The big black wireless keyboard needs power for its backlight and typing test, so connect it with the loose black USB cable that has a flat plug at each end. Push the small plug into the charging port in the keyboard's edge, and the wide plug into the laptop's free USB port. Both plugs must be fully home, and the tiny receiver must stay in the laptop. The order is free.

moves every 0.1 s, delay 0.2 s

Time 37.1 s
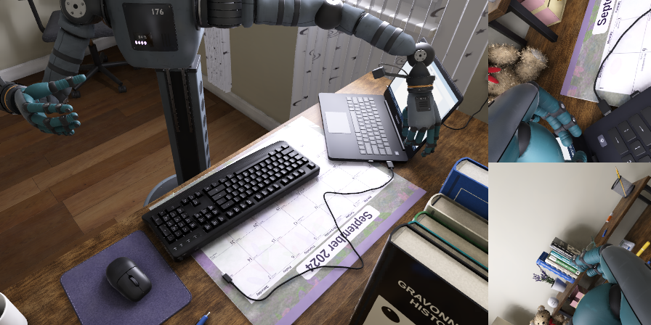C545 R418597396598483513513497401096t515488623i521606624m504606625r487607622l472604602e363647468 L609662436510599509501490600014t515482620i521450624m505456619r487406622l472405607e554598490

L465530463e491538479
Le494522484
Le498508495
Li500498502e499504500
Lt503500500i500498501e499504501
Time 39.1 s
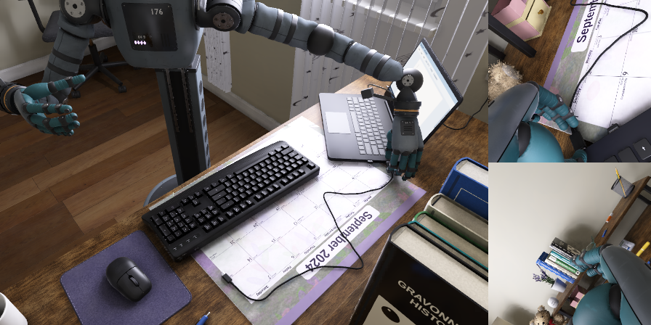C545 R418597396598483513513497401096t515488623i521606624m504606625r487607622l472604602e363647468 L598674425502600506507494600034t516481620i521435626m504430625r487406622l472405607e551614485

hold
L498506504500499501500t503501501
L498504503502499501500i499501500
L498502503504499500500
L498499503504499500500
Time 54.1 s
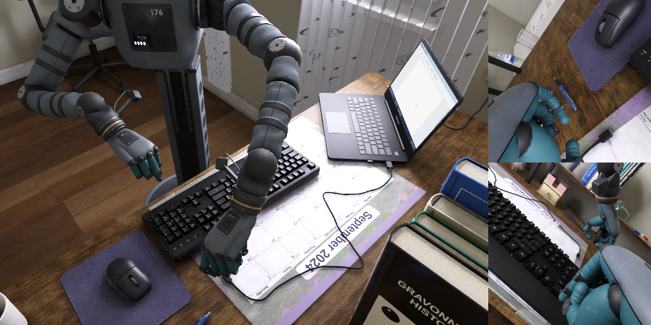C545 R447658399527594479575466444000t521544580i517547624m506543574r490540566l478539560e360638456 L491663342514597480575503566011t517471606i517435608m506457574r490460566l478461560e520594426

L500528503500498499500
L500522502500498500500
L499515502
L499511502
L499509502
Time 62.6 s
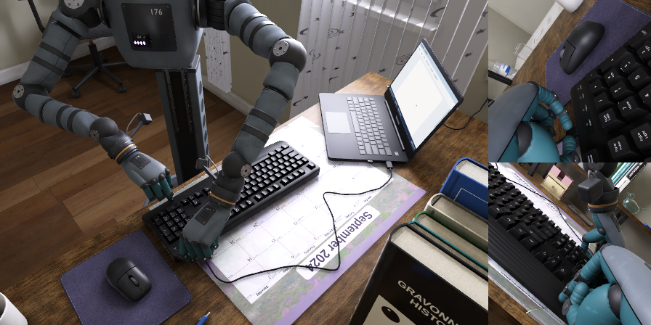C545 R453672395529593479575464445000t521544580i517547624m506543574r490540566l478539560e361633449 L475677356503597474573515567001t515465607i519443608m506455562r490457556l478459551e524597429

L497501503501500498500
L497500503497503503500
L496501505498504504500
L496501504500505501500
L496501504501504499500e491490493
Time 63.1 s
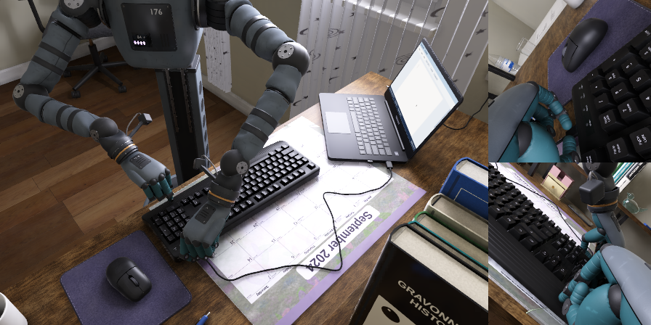C545 R453672395529593479575464445000t521544580i517547624m506543574r490540566l478539560e361633449 L476677356504596473570517569002t515465607i519443608m506455562r490457556l478459551e525599430

hold
hold
Re505504500 L498501501500502500500t508482489e502511502
L499501499501505500500e506521507
L500501498501507500500
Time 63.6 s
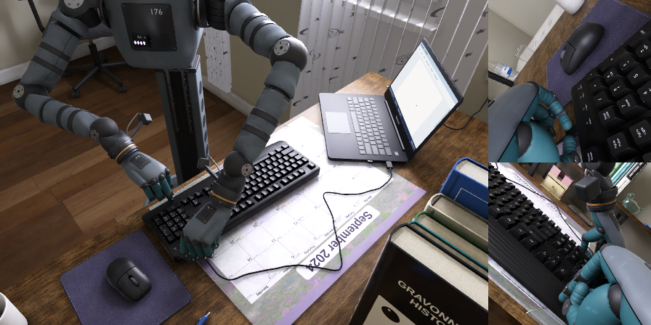C545 R453672395529593479575464445000t521544580i517547624m506543574r490540566l478539560e361633449 L476677356503596473573517566002t515465607i519443608m506455562r490457556l478459551e524596429

L500500498500508500500
L500500498499506500500t505481488i503514490
L500500499
Ri498515503
Lt504483489i503513492
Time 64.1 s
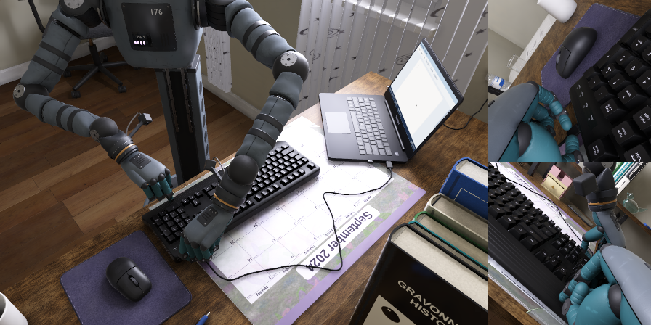C545 R453672395529593478575464445000t521544580i517548624m506543574r490540566l478539560e362633449 L476677355500596473580516558002t519466607i519444607m506455562r490457556l478459551e526606432

L500500500501499500500t504487493i502509496m500500499r499499499l500499499
L499501500503497496500t503491495i501505498
L500501500505494492500
L500500500505493491500t502490494i501508495m500500501
L500500500503493491500t502488493i501510494r500500501l500500501
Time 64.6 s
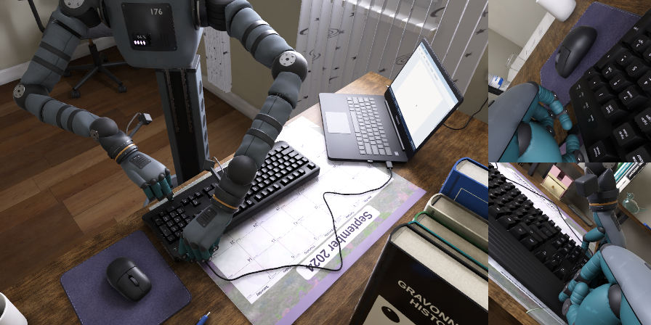C545 R453672395529593479575464445000t521544580i517547624m506543574r490540566l478539560e362633449 L475677355503597475580513559002t519466607i519443608m506455561r490456555l478458550e524604430

L500500501501495494500t502486492i502511493
Ri497515503 Lt502484490i503512492
L500500502t502488493i502509494
L500499502t501492495i501506496
L500499501501500501500t502491495i502507496
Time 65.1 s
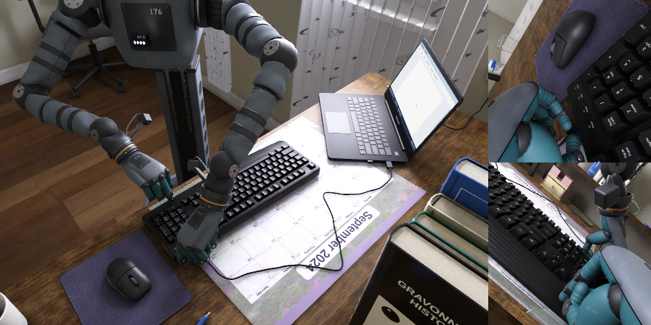C545 R453672395530593479575464445000t521544580i517548624m506543574r490540566l478539560e362633449 L476677355517597481574500567002t519466607i519443607m506455562r490456556l477458551e518595426

L500499501502500502500t502489494i502509495
L501500502503500503500t501487493i502511494
L501502502503501503500t501486492i502513492
L501503502503501502500t502484490i503514491
L501502502503502501500t502482489i504515490
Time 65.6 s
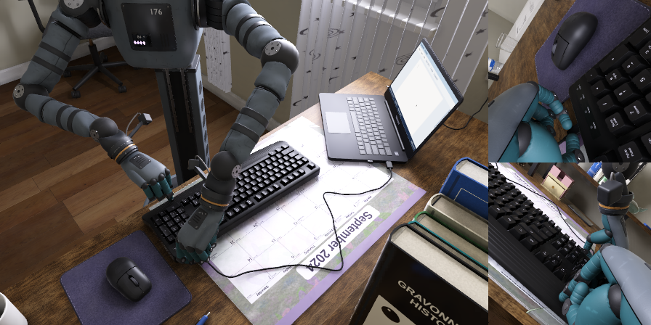C545 R453672395529593479575464445000t521544580i517548624m506543574r490540566l478539560e362633449 L476676355515597483574500567002t520465607i519443608m506455562r490456556l477458551e519596426

L501501502501503501500
L502501503498502502500t502481488i504517489
L502501503499503500500
L501501503502505499500
L499501502501506500500
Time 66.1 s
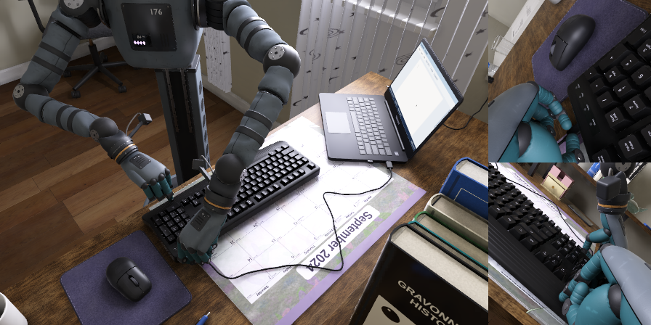C545 R453672395529593479575464445000t521544580i517548624m506543574r490540566l478539560e362633449 L476677356512598486576501565002t520465607i518443608m506455562r490456556l477458551e521599427

L499501502499506502500
L498501502499506501500
L498501503501505500500
L498501503501503500500
L498501503
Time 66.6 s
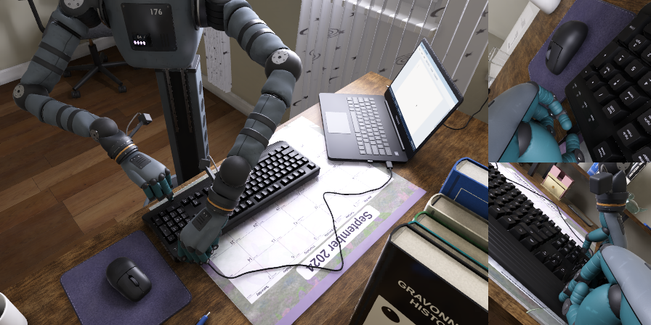C545 R453672395529593479575464445000t521544580i517548624m506543574r490540566l478539560e361633449 L476677356509598484582502558002t520465607i518443608m506455562r490456556l477458551e521602428

hold
hold
L502501498501500500500
L506502495502500501500
L510502496505498504500t500482489i503515490
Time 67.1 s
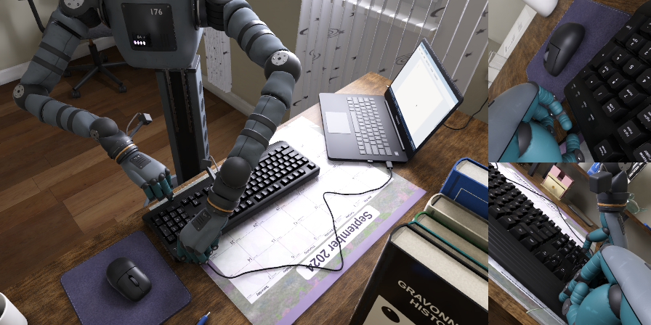C545 R453672395529593479575464445000t521544580i517547624m506543574r490540566l478539560e361633449 L476677356509598484584501555002t520465607i518443608m506455562r490456556l477458551e521603428

L511503500508496507500t500487492i503512493r500500499l501500499
L510503502508496507500t499491495i501508496
L509503501507496506500
L506506501504498504500
L503508501502499501500l500501501
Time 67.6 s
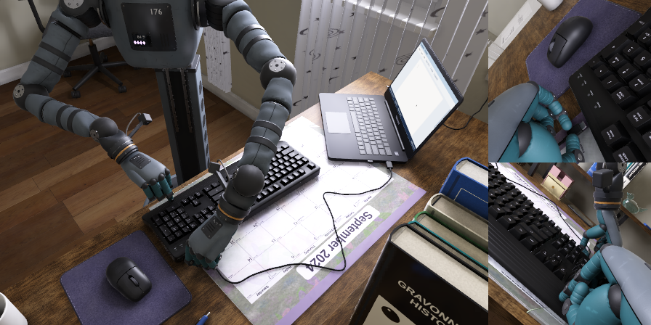C545 R453672395529593479575464445000t521544580i517548625m506543574r490540566l478539560e362633449 L479678355502600495581502558002t519465607i518443608m506455562r490457555l478458550e519608428

L502508501t500489494i502511494r500500501
Lt500488494i503513493
Lt500486493i503514491
Lt501484492i504516490
L503507501t501487494i503513493
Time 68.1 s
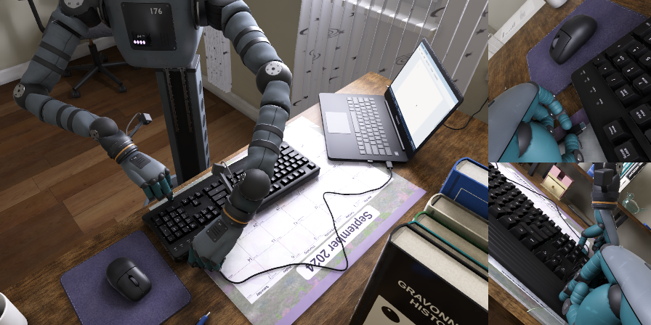C545 R452672395529593478575464445000t521544580i517549625m506543574r490540566l478539560e362633449 L480679355498600499579502561002t519465606i518442608m506455562r490457556l478458551e517609427

L503508501t500496498i501505498
L503508500t500501500i500499500
Lt500502500
Lt500502501i500497501
L503504501500500500500t500503502i499497501
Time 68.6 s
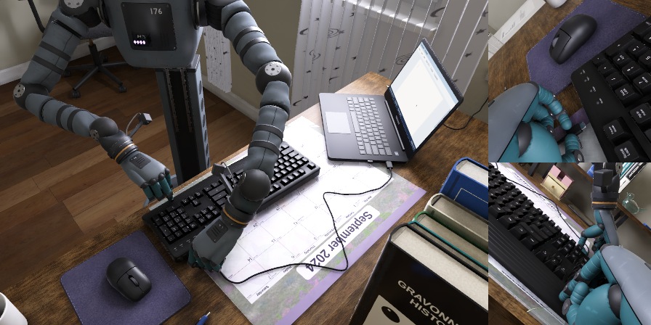C545 R452672395529593478575463445000t521544580i517549625m506543574r490540566l478539560e362633449 L480680355498600499580502561002t519466605i518443608m506455562r490457556l478458551e516610427

Lt500503501i499496501
Li499496501
Lt499504501
L502504501i499497502
Lt499500501i500501501m500502512r500503510l501502509
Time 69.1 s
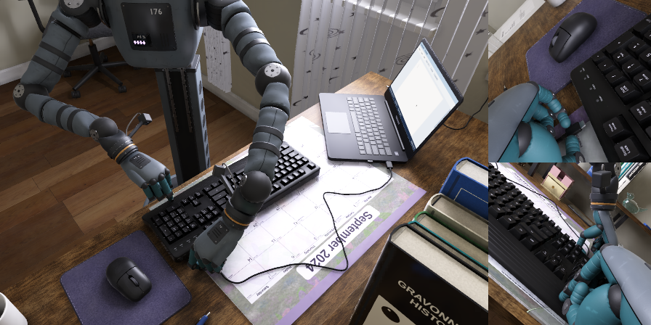C545 R452672395529593479575464445000t521544580i517548625m506543574r490540566l478539560e362633449 L481680355498600499579503561005t519467605i518440607m506455562r490457556l478458551e516610427

Lt499497501i500504501
hold
Lt499496501i500504501
Lt500501500i500500501
Lt500494497i501506497m500500499r500500499l501500498
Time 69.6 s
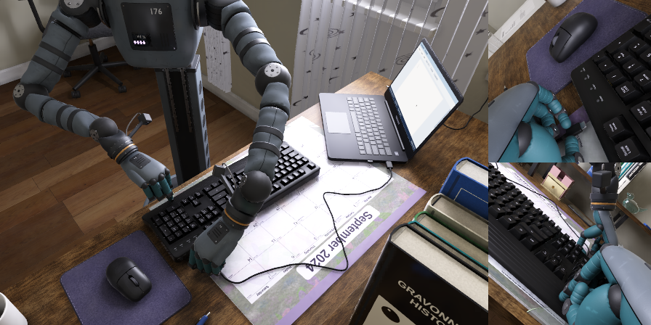C545 R452672395529593479575464445000t521544580i517548625m506543574r490540566l478539560e362633449 L481680355498600499579503561003t518467606i518441607m507457573r490460565l478461559e516610427

Lt501487493i502512493m500500497r500500497
Lt502483491i503516490l501500497
Lm500500497r500500497
Lt502483490i504517490m500500497r500500497l501500498
Lm500500497l500500498
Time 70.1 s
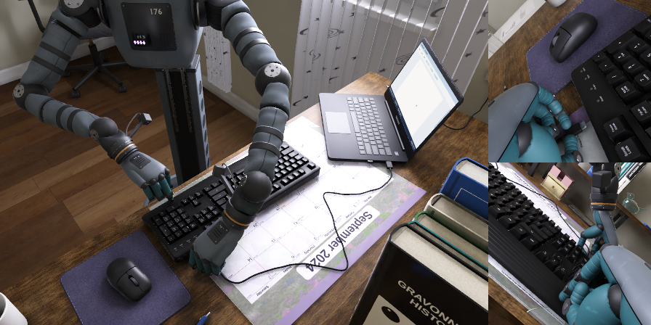C545 R452672395529593479575464445000t521544580i517548625m506543574r490540566l478539560e362633449 L481680355498600499579503561001t518465606i518442607m507457572r490460564l479461558e516610427

Lm500500497r500500497l500500498
hold
Lm500500497r500499497l500499498
L501500501500500499500
L500496501499498499500m500500497r500499498l500499498
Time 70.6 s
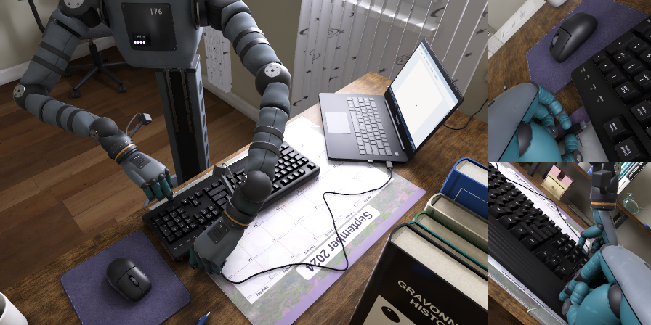C545 R452672395529593479575464445000t521544580i517548625m506543574r490540566l478539560e362633449 L481680355497600499579503561001t518465606i518442608m507457567r490460560l479460555e516610427

Ri498515503 L498495500498496498500
L497495500498496498500
L496496499497495499500t502482489i504517488m500499499r500499499l500499499
L496496499497495499500
L495497500497496498500
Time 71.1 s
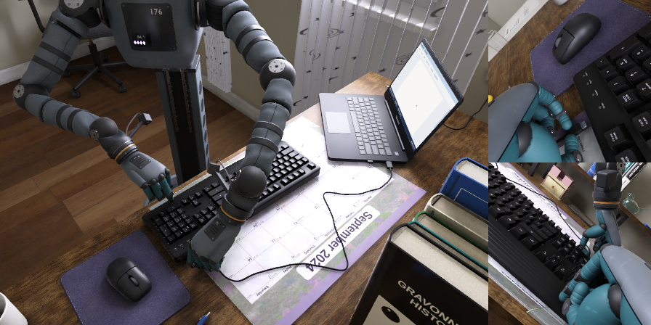C545 R453672395529593479575464445000t521544580i517548625m506543574r490540566l478539560e362633449 L480678355500600497577502564001t518465606i518443608m507457564r490459557l478459552e519607428

L496498500498496498500m500499500r500499499e500489498
L498499500e499493499
Le499499500
hold
Ri497515503
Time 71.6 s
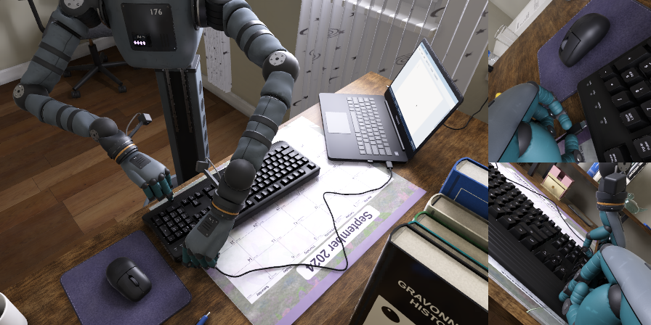C545 R452672395529593479575464445000t521544580i517548625m506543574r490540566l478539560e362633449 L477677354503600493572503570002t518465606i518443608m507455563r490458556l478458551e520603427

hold
hold
L501501500
hold
L501501500
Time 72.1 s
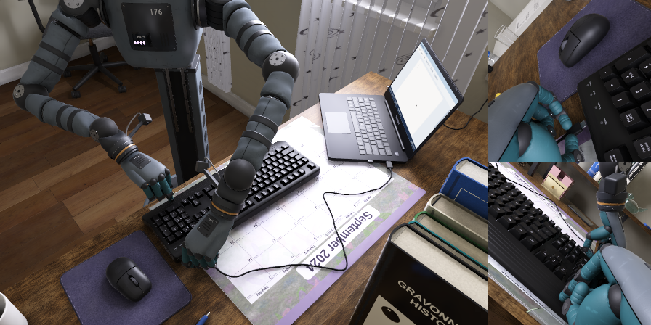C545 R453672395529593479575464445000t521544580i517548625m506543574r490540566l478539560e362633449 L477677354503600493572503570002t518465606i518443608m507455563r490457556l478458551e520603427

hold
L501500500
hold
L501500501499500501500
L500499502497501501500
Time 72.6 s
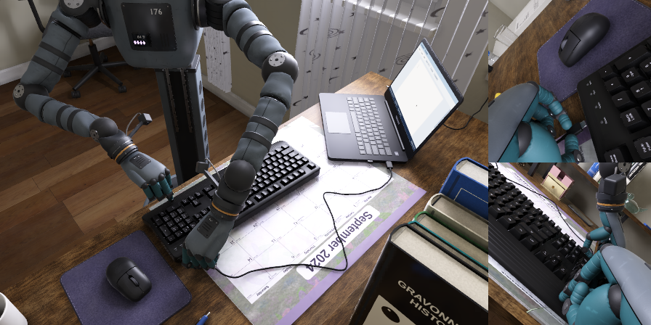C545 R453672395529593479575464445000t521544580i517548625m506543574r490540566l478539560e362633449 L477677354503600493572503570002t518465606i518443608m507455563r490457556l478458551e519603427

L500499503496502501500
L500500503496502501500
L500500503496503502500
L499499502497503502500
L500500502498501501500
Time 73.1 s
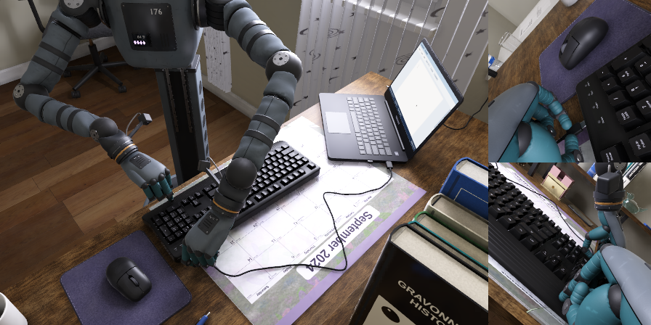C545 R453672395529593479575464445000t521544580i517548625m506543574r490540566l478539560e362633449 L477677354501599488573507568002t518465606i518443608m507455563r490457556l478458551e522604429

L500500501
hold
hold
hold
L500500501
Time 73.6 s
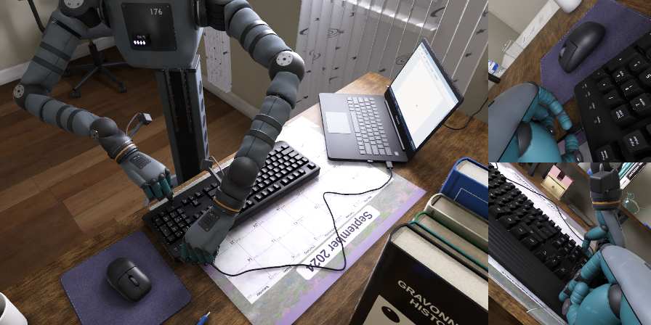C545 R453672395529593479575464445000t521544580i517548625m506543574r490540566l478539560e362633449 L476677355500599484575511566002t518465606i518443608m507455563r490457556l478458551e523604430

L499500502
L499499501
hold
L499500500
hold
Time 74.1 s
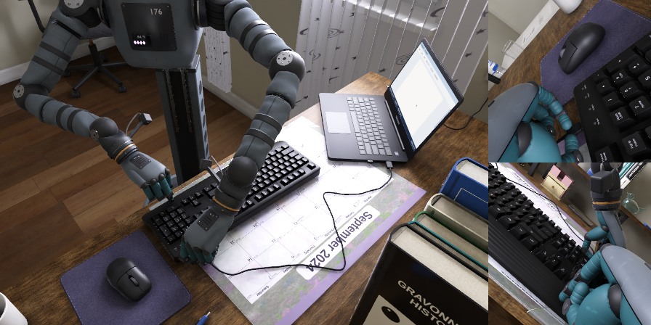C545 R453672395529593479575464445000t521544580i517548625m506543574r490540566l478539560e362633449 L476676355500599484575511566002t518465606i518443608m507455563r490457556l478458551e523604430

L501500501
L502499503
L502499503
L502500503
L501500502500501500500
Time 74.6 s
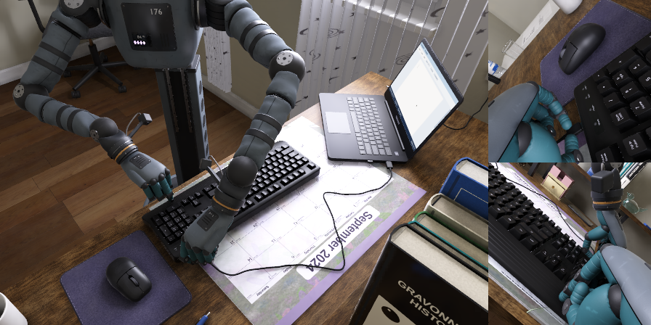C545 R453672395529593479575464445000t521544580i517548625m506543574r490540566l478539560e362633449 L476676355499599484575511566002t519465606i518443608m507455563r490457556l478458551e524604430

L499500500
L498500500
L498499500
L500499501
L501499502
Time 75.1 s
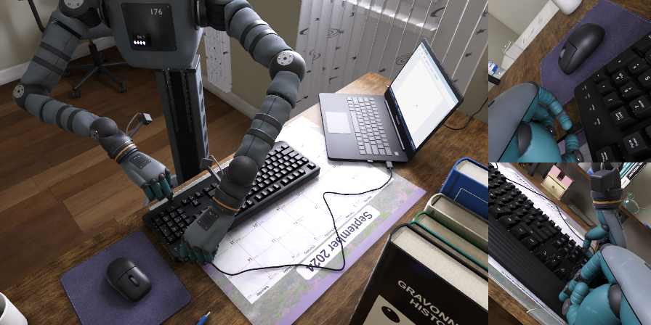C545 R453672395529593479575464445000t521544580i517548625m506543574r490540566l478539560e361633449 L476676355500599484575511565002t519465607i518443608m507455563r490457556l478458551e524604430

L502500503500500501500
L502500503501500501500
L503501503502500502500
L503501503502500502500
L503501503502501502500
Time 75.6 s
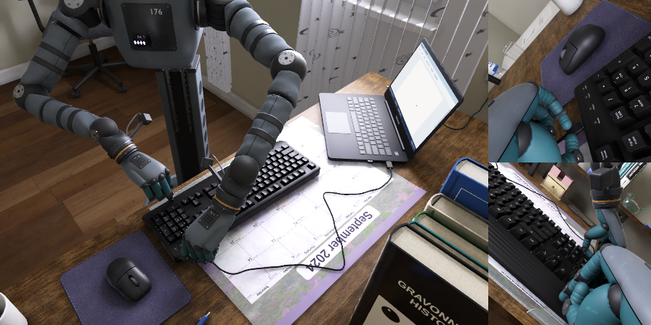C545 R453672395529593479575464445000t521544580i517548625m506543574r490540566l478539560e362633449 L476676356499599484575511565001t519465607i518443608m507455563r490457556l478458551e524604430

L502501503502502501500
hold
hold
L501502502504499504500
L501503501507498507500t500483489
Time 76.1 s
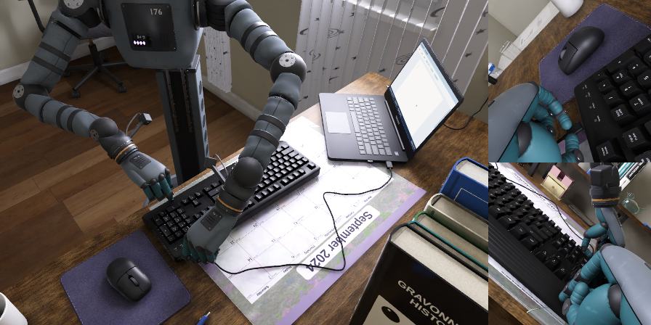C545 R453672395530593479575464445000t521544580i517548625m506543574r490540566l478539560e361633449 L477676356496599487575511565001t519465607i518442608m507455563r490457556l478458551e524606431

L501503500508498508500
L501503500508498509500
L501503500508499509500
L500503500507500508500
L500502500504500504500
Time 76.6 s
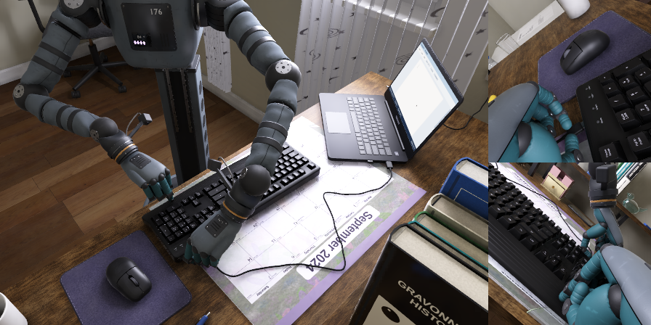C545 R453672395529593479575464445000t521544580i517548625m506543574r490540566l478539560e362633449 L477677356484599499572512569001t519465607i518443608m507455563r490457556l478458551e521610430

hold
hold
hold
L501500501
L502500502500501500500
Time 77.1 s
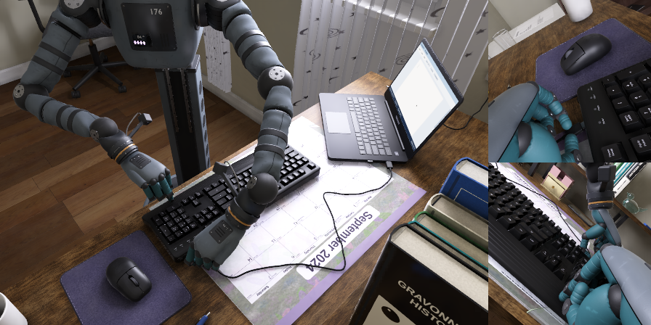C545 R453672395529593479575464445000t521544580i517548625m506543574r490540566l478539560e362633449 L476678356478597505571513570001t518465607i518443608m507455563r490457556l478458551e517613429

L502500502500502500500
L502500502500503500500
L502500502500504501500
L501500502500505500500
L501500502499505499500
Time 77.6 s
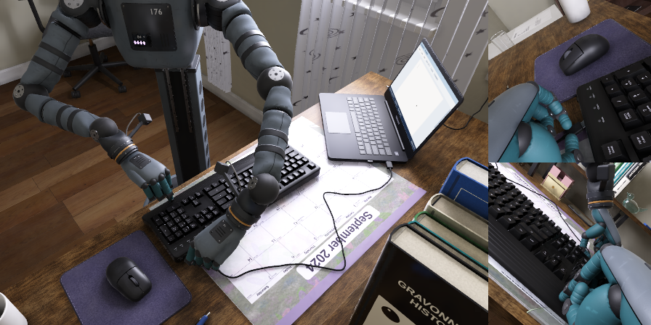C545 R453672395530593479575464445000t521544580i517548625m506543574r490540566l478539560e362633449 L477678356478597506573513568001t519465607i518443608m507455563r490457556l478458551e517613429

L501500502499505499500
L501500503499505499500
L501500503498504498500
hold
hold
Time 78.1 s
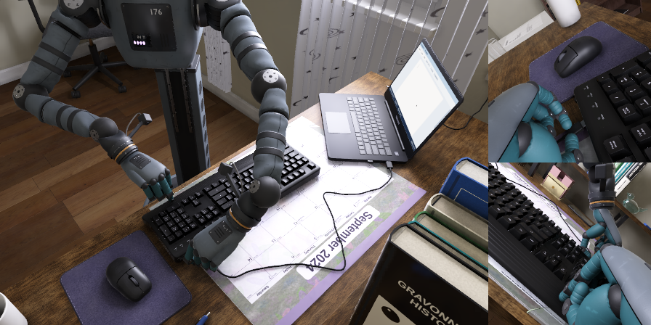C545 R453672395530593479575464445000t521544580i517548625m506543574r490540566l478539560e362633449 L476677356479598506578513561001t519465606i518442608m507455563r490457556l478458551e514613427

L501500502501498501500
L500500501502495502500
Ri498515503 L500501501503494503500
L500501500503494503500
L500500500503495503500
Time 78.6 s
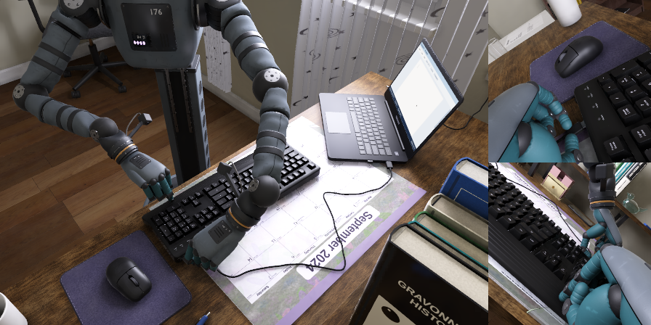C545 R453672395529593479575464445000t521544580i517548625m506543574r490540566l478539560e362633449 L476677356479598506577513562001t519465607i518443608m507455563r490457556l478458551e515613428

hold
L501500501501499501500
L502499501
hold
L502499501
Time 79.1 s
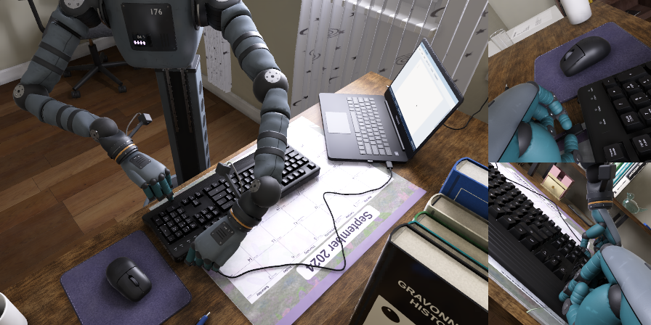C545 R453672395529593479575464445000t521544580i517548625m506543574r490540566l478539560e362633449 L476678356475596509571513569001t518465607i518443608m507455563r490457556l478458551e515614428

Ri497515503 L502499502
L502499502
L502500502500502500500
L502500502500503500500
hold
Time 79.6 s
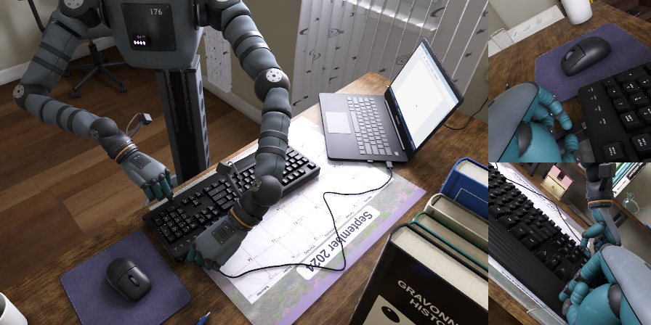C545 R453672395529593479575464445000t521544580i517548625m506543574r490540566l478539560e362633449 L477677356474596509571513569001t518465606i518443608m507455563r490457556l478458551e516614428

hold
L501500502497501501500
L502500502494501502500e510501505
L502500502493501503500
L502500502493502502500
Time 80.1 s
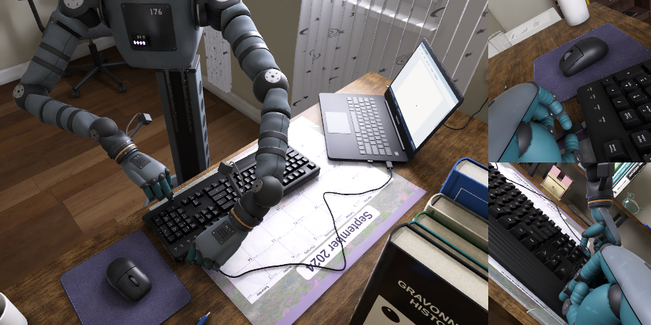C545 R453672395530593479575464445000t521544580i517548625m506543574r490540566l478539560e362633449 L477677356475596509573513567001t518465607i518443608m507455563r490457556l478458551e515614428

L501501502497502498500
L501501501501503494500
L501501501503503492500
L501501502502502493500
L502501502499502499500
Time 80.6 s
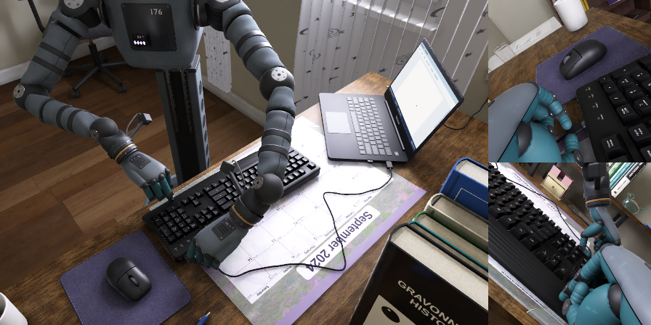C545 R453672395529593479575464445000t521544580i517548625m506543574r490540566l478539560e362633449 L477677356476597501575518563001t519465606i518442608m507455563r490457556l478458551e518614429

L502501502496502504500
L502502502497502505500t500484490i504518487
L501502502499502504500
L501501502500502502500
hold
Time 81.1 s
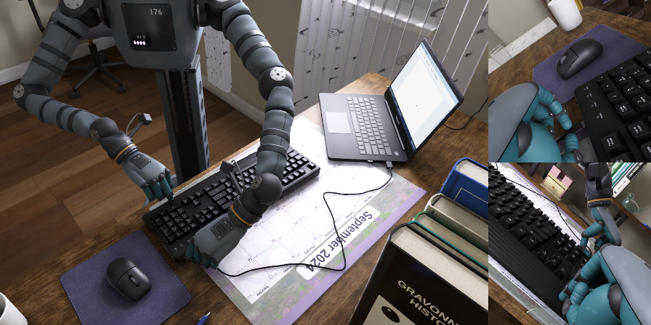C545 R453672395530593479575464445000t521544580i517548625m506543574r490540566l478539560e362633449 L477677356477597500577518561001t519465606i518442609m507455563r490457556l478458551e518614429

hold
L501501502502501497500
L501501502503502494500
L501501502500502498500
L502502502497502503500
